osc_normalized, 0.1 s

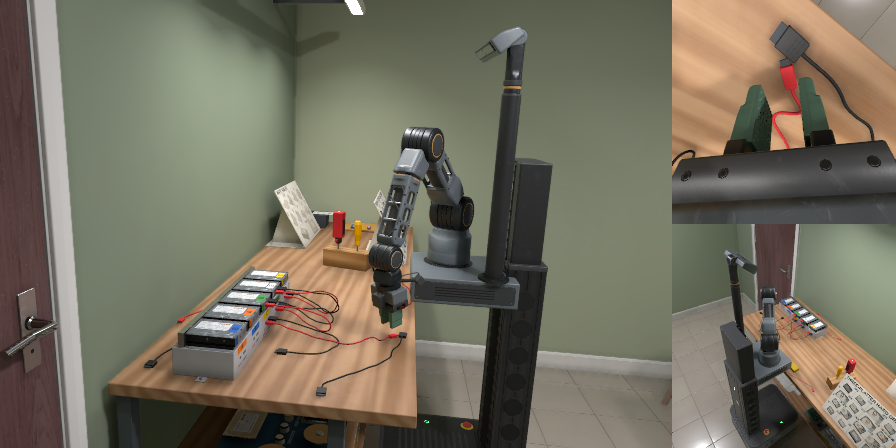R 231 314 53, -13 -12 -98, -67 74 0, 28. Base. Camera 216 1671 598, 13 -97 -20, -99 -14 3

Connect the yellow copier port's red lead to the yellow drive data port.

[0.001, 0.004, -0.008, 0.001, -0.006, 0.010, 0.52, 0.000, 0.000, 0.000]
